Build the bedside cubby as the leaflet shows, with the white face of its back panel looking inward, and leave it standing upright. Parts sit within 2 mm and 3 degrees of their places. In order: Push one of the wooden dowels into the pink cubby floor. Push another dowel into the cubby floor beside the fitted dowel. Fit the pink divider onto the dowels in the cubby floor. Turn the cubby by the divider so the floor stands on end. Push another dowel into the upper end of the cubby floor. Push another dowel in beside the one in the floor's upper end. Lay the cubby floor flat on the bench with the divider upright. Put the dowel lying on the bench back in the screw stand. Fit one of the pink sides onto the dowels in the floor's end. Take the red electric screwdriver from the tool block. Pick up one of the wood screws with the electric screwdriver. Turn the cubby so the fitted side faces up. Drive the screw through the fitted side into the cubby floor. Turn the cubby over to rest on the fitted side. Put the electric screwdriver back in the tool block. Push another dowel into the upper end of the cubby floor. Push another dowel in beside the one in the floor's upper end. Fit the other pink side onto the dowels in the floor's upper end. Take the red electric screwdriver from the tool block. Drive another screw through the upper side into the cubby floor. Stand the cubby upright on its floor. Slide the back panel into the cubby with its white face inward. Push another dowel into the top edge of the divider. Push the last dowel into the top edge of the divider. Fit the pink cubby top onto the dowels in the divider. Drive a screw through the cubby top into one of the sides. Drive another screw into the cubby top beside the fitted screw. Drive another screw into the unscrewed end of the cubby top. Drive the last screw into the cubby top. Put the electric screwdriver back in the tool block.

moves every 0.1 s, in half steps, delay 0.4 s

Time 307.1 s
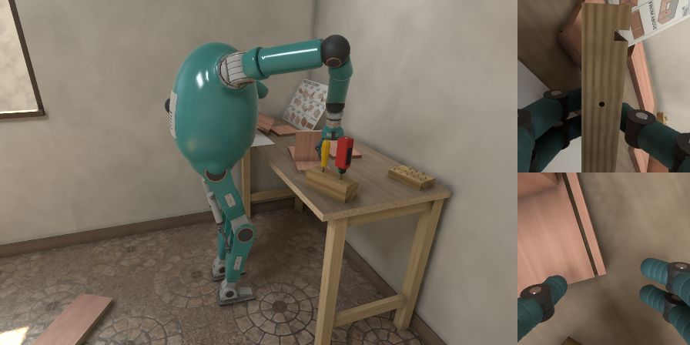C524 R569627562504599509599498485056t500463645i512536646m488536646e553516504 L495617712586546477536415462011t500513644i512485646m488485646e386592678

R480506489 L578472429522536528500
R493506496 L575480425522534530500
L573478425522532528500e667480575
L570478428525530525500e676492540
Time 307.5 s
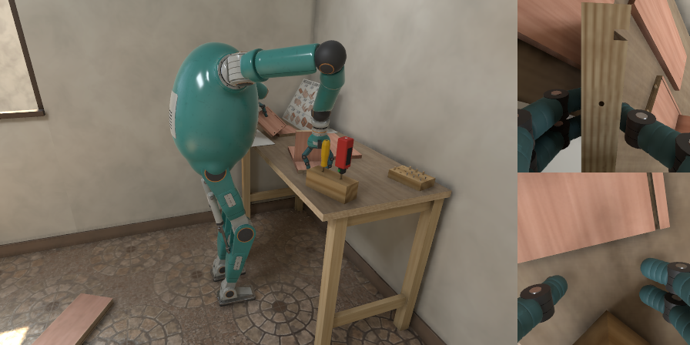C524 R557631555504599511599497488056t500463645i512536646m488536646e549518496 L512611696564568464539431439011t500513644i512485646m488485646e403588704

L571480424526532523500e685496512
L573484418528532524500e693488489
L574488415530530524500
L573492410532530523500e682452456
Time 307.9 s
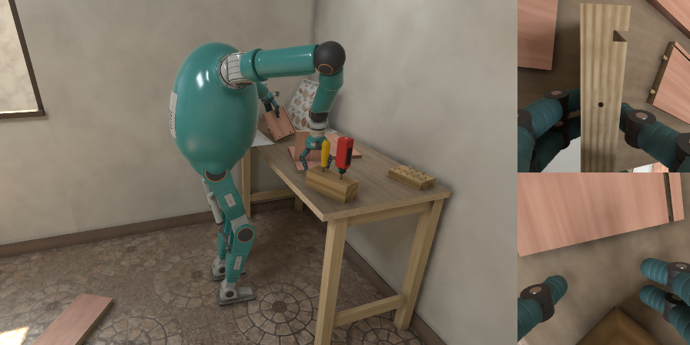C524 R556631554503599510599498489056t500463645i512536646m488536646e549519496 L529607678535588467534455417011t500513644i512485646m488485646e438584721

L566498414531530521500e662428456
L558502424528526518500e637418454
L545506439525520514500e606430452
L534504452518514508500e576444455
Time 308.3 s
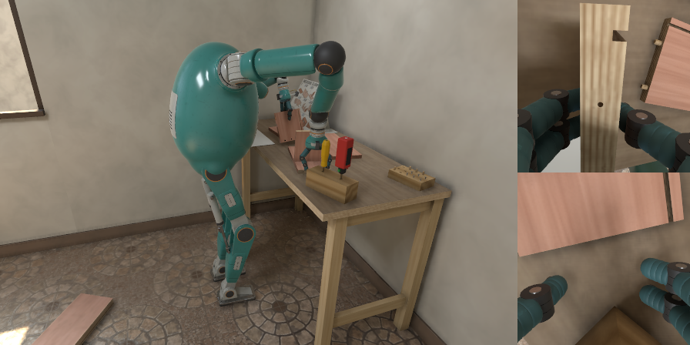C524 R556631554503599510599498489056t500463645i512536646m488536646e549519496 L543607662513597481521479405011t500513644i512485646m488485646e480579715

L522500471511508504500e541466471
Le514488488
hold
L499500502498500499500
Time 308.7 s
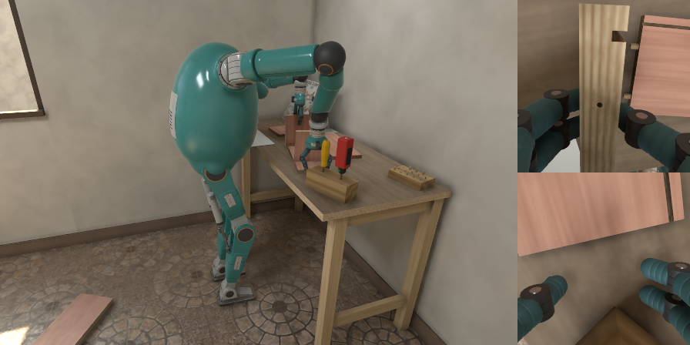C524 R556631554503599510599498489056t500463645i512536646m488536646e549519496 L553608648500600499507499400011t500513644i512485646m488485646e504563704

L500498500
hold
hold
hold
